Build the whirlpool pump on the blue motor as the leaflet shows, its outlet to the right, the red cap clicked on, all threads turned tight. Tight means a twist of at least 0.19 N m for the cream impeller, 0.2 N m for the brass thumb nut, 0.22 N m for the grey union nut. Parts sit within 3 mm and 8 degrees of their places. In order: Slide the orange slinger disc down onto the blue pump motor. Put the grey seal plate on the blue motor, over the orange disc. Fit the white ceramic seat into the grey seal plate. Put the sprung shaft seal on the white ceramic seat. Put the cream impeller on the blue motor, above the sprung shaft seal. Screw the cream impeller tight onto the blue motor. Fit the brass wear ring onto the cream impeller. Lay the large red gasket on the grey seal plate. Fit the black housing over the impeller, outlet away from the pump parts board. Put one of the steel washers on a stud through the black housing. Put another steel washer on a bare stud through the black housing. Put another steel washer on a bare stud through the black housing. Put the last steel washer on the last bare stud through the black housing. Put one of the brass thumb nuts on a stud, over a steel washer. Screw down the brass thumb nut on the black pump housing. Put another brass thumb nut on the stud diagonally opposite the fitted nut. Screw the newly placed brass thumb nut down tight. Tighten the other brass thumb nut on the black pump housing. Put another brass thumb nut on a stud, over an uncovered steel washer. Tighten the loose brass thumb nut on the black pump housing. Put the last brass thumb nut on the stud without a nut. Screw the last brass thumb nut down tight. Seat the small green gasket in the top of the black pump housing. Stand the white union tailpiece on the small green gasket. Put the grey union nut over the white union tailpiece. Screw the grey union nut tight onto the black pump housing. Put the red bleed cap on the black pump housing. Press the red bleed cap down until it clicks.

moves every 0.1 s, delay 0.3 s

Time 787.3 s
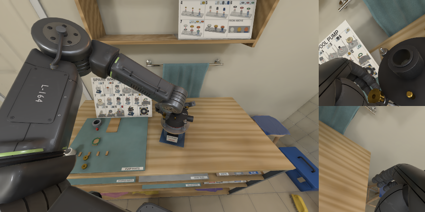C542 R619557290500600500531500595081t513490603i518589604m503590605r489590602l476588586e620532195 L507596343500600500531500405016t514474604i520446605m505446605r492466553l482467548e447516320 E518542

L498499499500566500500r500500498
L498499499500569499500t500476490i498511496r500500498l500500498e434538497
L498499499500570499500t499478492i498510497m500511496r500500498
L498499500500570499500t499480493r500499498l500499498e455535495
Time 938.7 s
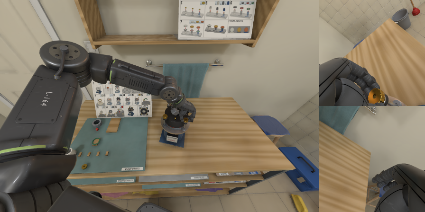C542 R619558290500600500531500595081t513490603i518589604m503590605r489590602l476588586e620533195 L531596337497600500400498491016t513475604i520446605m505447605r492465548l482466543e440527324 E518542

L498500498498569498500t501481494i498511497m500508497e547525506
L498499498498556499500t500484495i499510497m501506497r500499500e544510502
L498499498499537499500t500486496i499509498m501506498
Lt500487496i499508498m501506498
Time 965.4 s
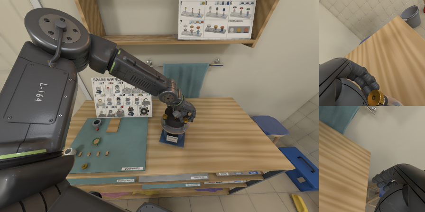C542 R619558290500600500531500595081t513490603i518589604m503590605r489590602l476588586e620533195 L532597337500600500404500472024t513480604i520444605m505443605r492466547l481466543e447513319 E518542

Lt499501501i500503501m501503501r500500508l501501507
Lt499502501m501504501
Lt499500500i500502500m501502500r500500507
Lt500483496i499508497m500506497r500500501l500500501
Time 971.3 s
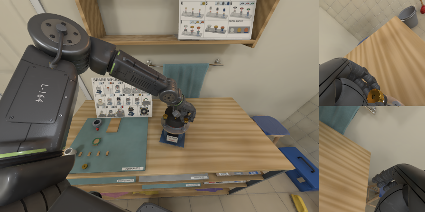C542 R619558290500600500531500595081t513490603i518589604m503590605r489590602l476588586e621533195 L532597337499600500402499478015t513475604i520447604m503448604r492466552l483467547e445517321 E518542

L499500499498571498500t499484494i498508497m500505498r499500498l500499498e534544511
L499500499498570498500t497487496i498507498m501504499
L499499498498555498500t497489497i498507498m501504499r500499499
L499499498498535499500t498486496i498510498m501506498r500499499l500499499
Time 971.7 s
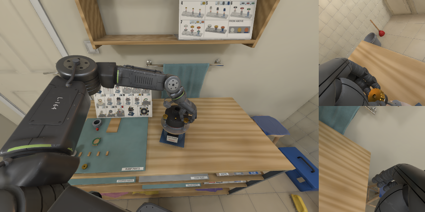C542 R619558290500600500531500595081t513490603i518589604m503590605r489590602l476588586e621533195 L532597337498600502407497536015t515475604i521446605m504447604r492467550l483467545e442538328 E518542

Lt499481494i498511497m500508497
Lt499480493r500499499
L499500499t499482494i498509497m500507497r500499499l500499499
Lt499489497i499506498m501504499
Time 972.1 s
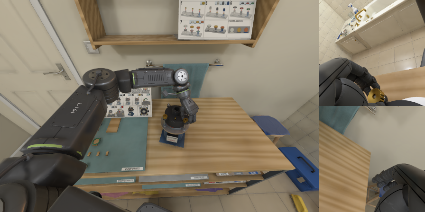C542 R619558290500600500531500595081t513490603i518589604m503590605r489590602l476588586e620533195 L531597337500600500445500583017t514475604i520446605m505446605r492466548l482466544e453546330 E518542

Lt499491497i499505498
Lt500496499i500502499m500502499
Lt500499500i499500500m499500500l500501501
Lt500501500i500499500m499499500
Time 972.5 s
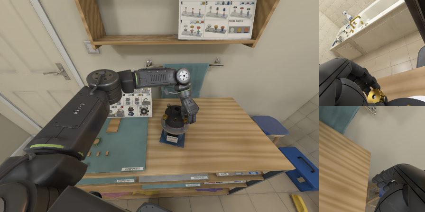C542 R619558290500600500531500595081t513490603i518589604m503590605r489590602l476588586e620533195 L532597337500600500449500586017t513475604i520446605m505446605r492465547l482465542e455547330 E518542

Lt500501500i499498500m500498500
Lt500502500i500497500m500497500
Li500497500m500497500
Lt500502500
L498499499500499499500r500500501l501500501
L498499499500489500500t500501500m501500500r500501505l501502502
L498499499500475500500m501500500r500501504l501501504e480493500
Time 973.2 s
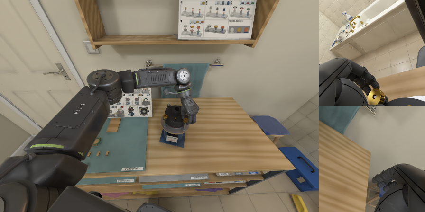C542 R619558290500600500531500595081t513490603i518589604m503590605r489590602l476588586e620533195 L532597337500600500450500586024t513479605i520442605m504443605r492465547l481466543e455547330 E518542

L499499500501459500500l500501503
L499499500501446500500i499500500r500500502l500500502
L498499499500438499500m500499500l500500501e461468492
L499498499500434498500r500500502l500500501
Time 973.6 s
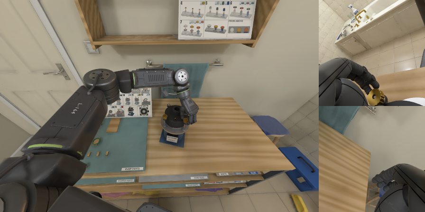C542 R619558290500600500531500595081t513490603i518589604m503590605r489590602l476588586e620533195 L532597337499600500438499579025t513480605i521442605m505442605r492466551l482467546e453546330 E518542

L499498498500435498500l500500501
L500498498500438498500r500500502l500500501e511423474
L499498498500449497500l500500501
L498498498500466498500r500500502l500500501
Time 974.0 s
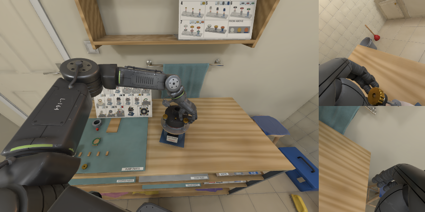C542 R619558290500600500531500595081t513490603i518589604m503590605r489590602l476588586e621533195 L532598337498600501403498526026t513480605i520442605m505442605r492466553l482467548e442538328 E518542

Lt500499500l501500501
L497498499l501500501
hold
Ll500500501
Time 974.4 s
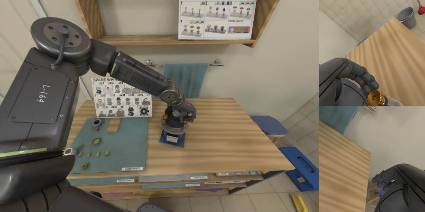C542 R619558290500600500531500595081t513490603i518589604m503590605r489590602l476588586e620533195 L532597337499600500403499475027t513481605i520442605m505442605r492466555l482467549e446516320 E518542

hold
hold
Lt500494500i500505500m500504500
hold
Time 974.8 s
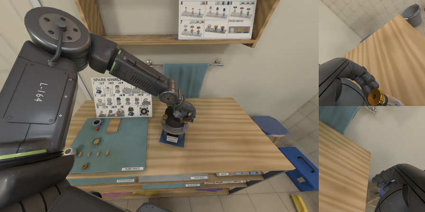C542 R619558290500600500531500595081t513490603i518589604m503590605r489590602l476588586e621533195 L532597337499600500404499471026t513480605i520442605m505442605r492466555l482467550e448513318 E518542

Li500505500m500504500
Lt500494498i500502499m500501499
Lt501483494i499507497m500506497r500500498l500500498
Lt502473489i498512495m500510495
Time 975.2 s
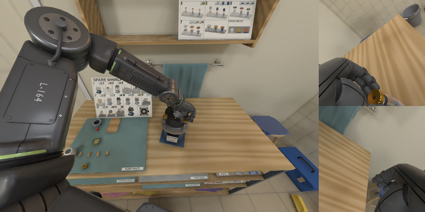C542 R619558290500600500531500595081t513490603i518589604m503590605r489590602l476588586e620533195 L532597337499600500404499472020t513478605i520445606m505445605r492466555l482467550e448513318 E518542

L500500500500505499500t503471487i498513495m500512495r500500497l501500498
L500499500500516500500t504465482i498517493m499515493l501499498
L500499500500531500500t504465481i498517493m499515493r500500498
L499499500500548500500t503465482i498517494r500500498l500500498
L499499500499560499500t502467484i498515495m500513495r500500498l500500498e490577525
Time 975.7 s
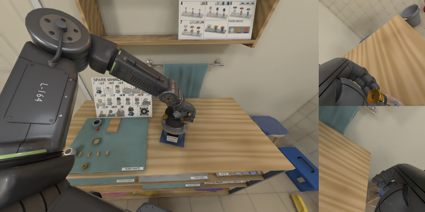C542 R619558290500600500531500595081t513490603i518589604m503590605r489590602l476588586e621533195 L532597337499600500404499474016t514475604i519447604m505446604r492466553l482467548e448513319 E518542

L499499500499567499500t501470487i498513496m500511496r500500498
L499499500498570498500t500475489i497511496m500509496r500500498l500500498e527551513
L499499499498571498500t499480492i497509497m500507497r500500498
L500499499498562498500t498484495i498507498m500506498r500500498l500499498
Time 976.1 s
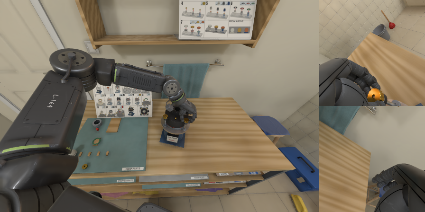C542 R619558290500600500531500595081t513490603i518589604m503590605r489590602l476588586e621533195 L532597337497600501402497520015t515475604i521447605m505446604r492466551l482467546e441532326 E518542

L500499499498543498500t498486496m500506498r500499498
Lt498485495i499509497
Ll500499499
Lt499482494m500507497r499499499
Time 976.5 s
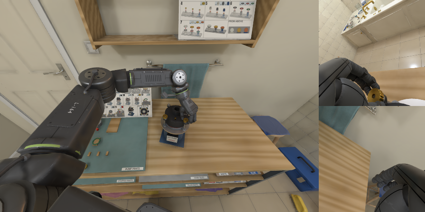C542 R619558290500600500531500595081t513490603i518589604m503590605r489590602l476588586e620533195 L531597337499600501438499579017t514475604i520446605m505446604r492466548l482466544e450545330 E518542

Lt500478492i499511497m499509497
Lt500476490i498512496m499510496
Lt500486496i499507498m500506498
Lt500499500i499500500m501500500r501500500
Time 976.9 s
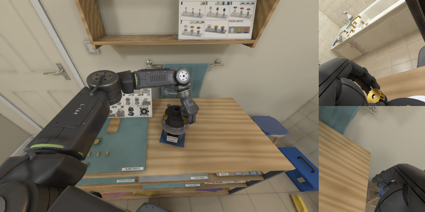C542 R619558290500600500531500595081t513490603i518589604m503590605r489590602l476588586e621533195 L532597337500600500449500586017t514475604i520446605m506446604r492465547l482465543e455548330 E518542

Lt500501500i500499500m501499500
Lt500502500i500498500m500498500
Lt500501500i500498500m500497500
Lt499501500i500498500
Lm500499500
hold
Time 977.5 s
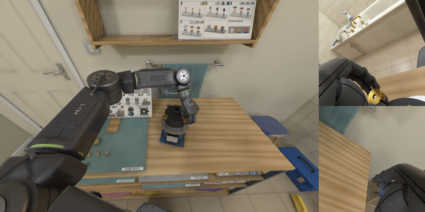C542 R619558290500600500531500595081t513490603i518589604m503590605r489590602l476588586e620533195 L532597337500600500449500586022t514478605i520444605m506444605r492465547l482465542e455548330 E518542

L498500499500494500500m500501500
L498500499500481500500e485493500
L498500499501465500500
L498499499501450500500
L498498499501439500500t500501500m500499500r499500503l500500502e459472493
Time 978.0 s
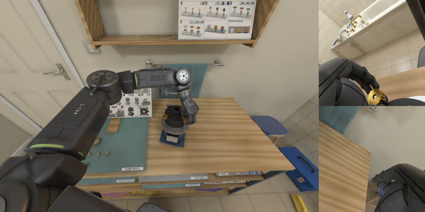C542 R619558290500600500531500595081t513490603i518589604m503590605r489590602l476588586e620533195 L532597337500600500447500585024t514479605i520443605m506443605r492465547l482465542e454548330 E518542

L498498499500433499500r499501503l500501503e467458489
L499498499500433498500t499501500
L500498498500438497500i500499500r500501505l500502504e502430478
L500498498500444497500
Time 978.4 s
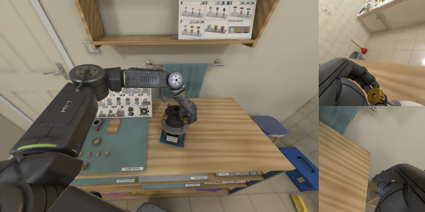C542 R619558290500600500531500595081t513490603i518589604m503590605r489590602l476588586e620533195 L532597337498600501412498548024t513479605i520443605m506443605r492465548l482465543e445543329 E518542

L499498498500458497500l501501503e534427468
L497498499500474498500r500500502
Ll501500501
Ll500500501
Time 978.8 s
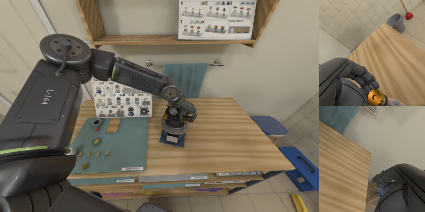C542 R619558290500600500531500595081t513490603i518589604m503590605r489590602l476588586e621533195 L532598337499600501401499484026t513480605i520442605m506442605r492466553l482467548e443524323 E518542

hold
hold
Lr500500501
Lt500497500i500501500l500500501
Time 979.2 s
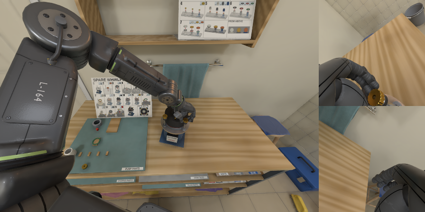C542 R619558290500600500531500595081t513490603i518589604m503590605r489590602l476588586e620533195 L532597337500600500405500469026t512480605i520442605m506442605r492466555l482467549e449511317 E518542

Lt500494500i500505500m500504501
hold
Lt500499499i500504500m500505500
Lt501493498m499501499
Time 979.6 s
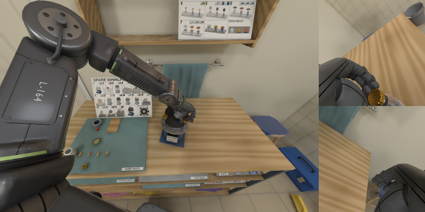C542 R619558290500600500531500595081t513490603i518589604m503590605r489590602l476588586e620533195 L532597337500600501405500468024t512479605i520442605m506442605r492466555l482467550e449511317 E518542

L500500499500508500500t502485495i499505498m499504497r500500498l501500498
L500500499500520500500t502477492i498509496m499507496
L499499499500537500500t504470488i498513495m500510495r500500497
L499499499499552500500t505466484i498515494m500511495l501500498
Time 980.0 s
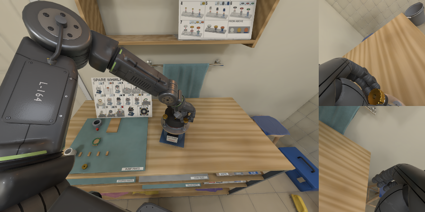C542 R619558290500600500531500595081t513490603i518589604m503590605r489590602l476588586e620533195 L532597337500600501405500469019t512477605i520445606m505446605r492466556l482467550e449511317 E518542

L498499499499562500500t505464482i498516494m500512495r500500498e490578525
L499499499498568499500t505466483i498515494m499511495r500500498l500500498
L499499498498571498500t504469485m499510495r500500498l500500498e531550513
L499499498498571498500t503473488i498514495m500509496r500500498
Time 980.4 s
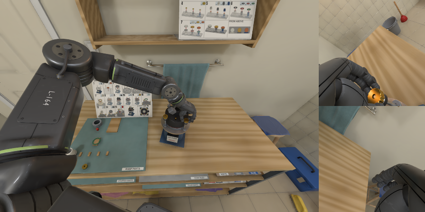C542 R619558290500600500531500595081t513490603i518589604m503590605r489590602l476588586e621533195 L532598337498600501400498505016t512475604i520446605m505448604r492466553l483467548e442526324 E518542

L499498498498557498500t503476490i498512496m500508497r500500498l500500498
L499498498499537498500t502479492m500507497r500500498
L499499498499518499500t502481493i498510497m500506498r500500498l500499498
Lt502482494m500505498r500499498
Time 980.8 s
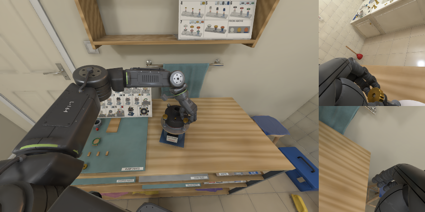C542 R619558290500600500531500595081t513490603i518589604m503590605r489590602l476588586e620533195 L532597337499600501429498570015t512474604i521445605m505447604r492466550l482467545e447543329 E518542

Lt502483494
Lt502482494l500499499
Lt502483494i498509497
Lt501492498i499504499m500502499
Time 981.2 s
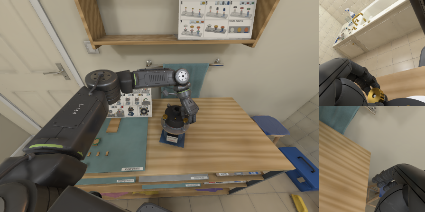C542 R619558290500600500531500595081t513490603i518589604m503590605r489590602l476588586e620533195 L532597337500600500446500584016t512475604i520445605m505447604r492466548l482466543e454547329 E518542

Lt500501500i500499500m500499500l500501501
hold
Lt500501500i500498500m500498500
L498499499t500501500i500498500m500497500
Lt500501500i500498500
Li500499500m500499500
hold
L499499499500490500500i500501500m500501500
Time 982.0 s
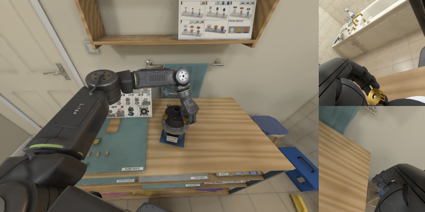C542 R619558290500600500531500595081t513490603i518589604m503590605r489590602l476588586e620533195 L532597337500600500447500585022t512478604i520443605m505444604r492465548l482467544e454547330 E518542

L499499499500477500500e481492499
L499500499500460500500
L498499499501447500500e462476495
L498499499500438499500
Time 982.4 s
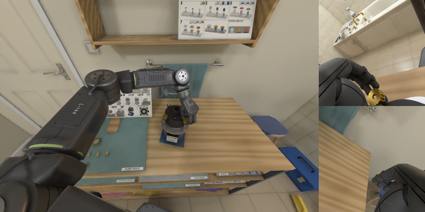C542 R619558290500600500531500595081t513490603i518589604m503590605r489590602l476588586e620533195 L532597337500600500443500582023t512479604i520443605m505444604r492465548l482467544e453547330 E518542

L499498499500434499500r500500501e473452487
L499498499500436498500t500501500
L500498499500440498500
L499498498500448497500i500499500m500499501r500500503l500500502e532418467
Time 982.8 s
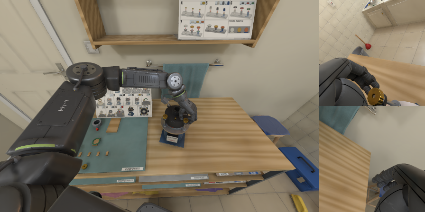C542 R619558290500600500531500595081t513490603i518589604m503590605r489590602l476588586e621533195 L532598337498600501409498541023t512479604i520443605m505444604r492465548l482467544e444541329 E518542

L498497498500464498500t501500500l500500503
hold
Lr500500502
Lm500499500l500500501
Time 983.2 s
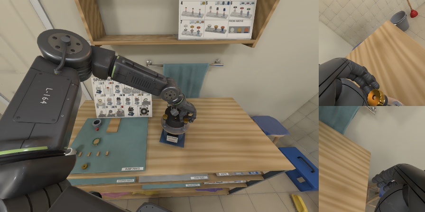C542 R619558290500600500531500595081t513490603i518589604m503590605r489590602l476588586e621533195 L532598337499600500402499480025t512480605i520443605m505443605r492465550l482467545e444521322 E518542

L498500500r500500502l500500501
Lr500501503l501501503
hold
Lt500496500i500503500m500503500
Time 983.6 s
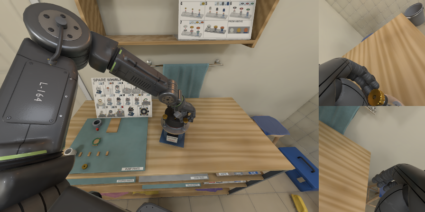C542 R619558290500600500531500595081t513490603i518589604m503590605r489590602l476588586e620533195 L532597337500600500405500469025t513480605i520442605m505442605r492465552l482467547e449512318 E518542

Lt500495500i500504500m500505500
Lt500495500i500504500
Lt500495499i499501500m500501499
Lt502481493i498507497m500507496r499499499l500499499
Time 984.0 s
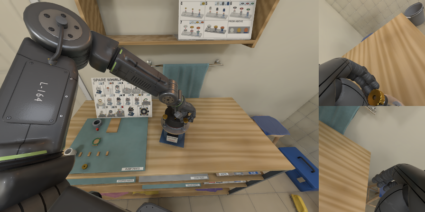C542 R619558290500600500531500595081t513490603i518589604m503590605r489590602l476588586e620533195 L532597337499600500405499469023t513478605i520443605m505443605r492466555l482468550e449511317 E518542

Lt504469486i498514495m500513493r500500497l500500498
L499500499500502500500t504468484i498515494m500514493
L500499499500512500500t504467483i498516494m499514493r500500498l501500498
L500499499500525500500t504467483i497516494m499515493r500500498l501499498
L500499500500537499500t504468484m499514494r500500498
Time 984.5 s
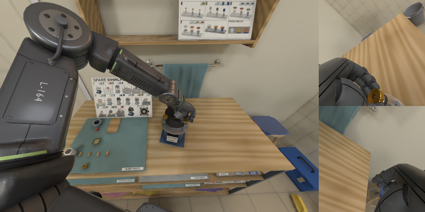C542 R619558290500600500531500595081t513490603i518589604m503590605r489590602l476588586e621533195 L532598337499600500405499469016t513475604i520446605m505446604r492466553l482467548e449511317 E518542

L499499500500546499500t503469485i497514495m500512495r500500498l500500498
L499499500499551499500t503472487i498512496m500510496r500500498l500500498e490565520
L499499499499553499500t501475489i498511496m501508496r500500498
L499499499499553499500t500478491i499511496m501507497r500500498l500500498
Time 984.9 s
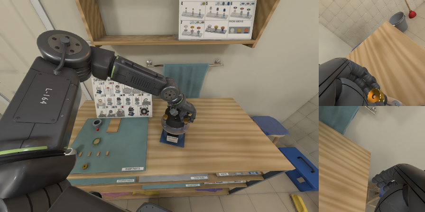C542 R619558290500600500531500595081t513490603i518589604m503590605r489590602l476588586e621533195 L532598337498600501400499493015t513475604i520446604m504447604r492466551l483467546e443522323 E518542

L500499499499554498500t500480492i498510496r500499498l500499499e527534508
L499499499499554498500t499481493i498509497m500507497l500499499
L499499498499550499500
L499499498499536499500t500478491i498512496m500509496r499499499l500499499
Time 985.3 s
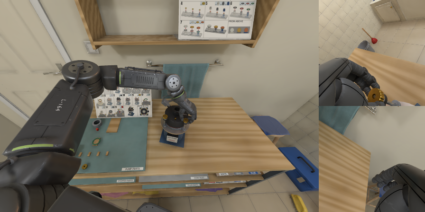C542 R619558290500600500531500595081t513490603i518589604m503590605r489590602l476588586e621533195 L531597337499600501411498545016t514474604i520445605m505446604r492466549l482467544e442540328 E518542

Lt501474488i498514495m500512495
Lt502471487i498515495m500513495r499499499
L499499498500504500500t502471486i498516494r500499500
Lm500513494
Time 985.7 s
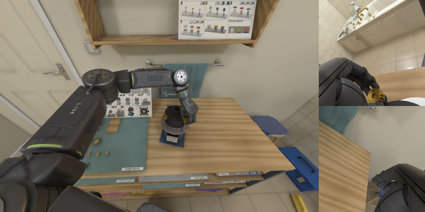C542 R619558290500600500531500595081t513490603i518589604m503590605r489590602l476588586e620533195 L531597337500600500442500582016t513474604i520445605m505446604r492465547l482465543e451547330 E518542

Lm500512494
Lt501472487i498514495
Lt500480493i498510497m500508497
Lt500494498i499503499m500502499
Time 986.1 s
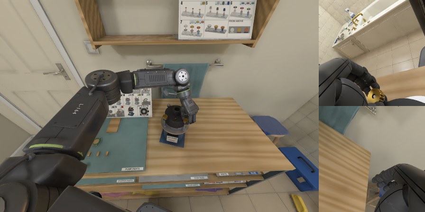C542 R619558290500600500531500595081t513490603i518589604m503590605r489590602l476588586e620533195 L532597337500600500446500584016t513474604i520446604m504447604r492464547l482465543e454547329 E518542

Lt500501500i500499500m500499500
L499499499t500501500i500499500m500499500
Lt500501500i500498500m500498500
Li500498500m500498500
L499499499500497500500m500498500
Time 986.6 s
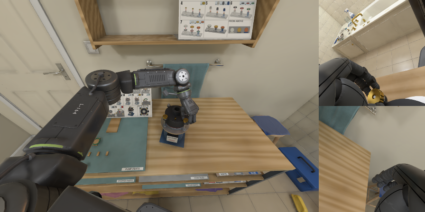C542 R619558290500600500531500595081t513490603i518589604m503590605r489590602l476588586e620533195 L532597337500600500447500585018t513476604i520445605m504446604r492464547l482465543e454547330 E518542

L499500500500485500500e488493499
L499500500500470500500t500500499i500501500
L498500500500454500500i500502500
L498499499500444500500m500501500e461475494
L498498499501437499500
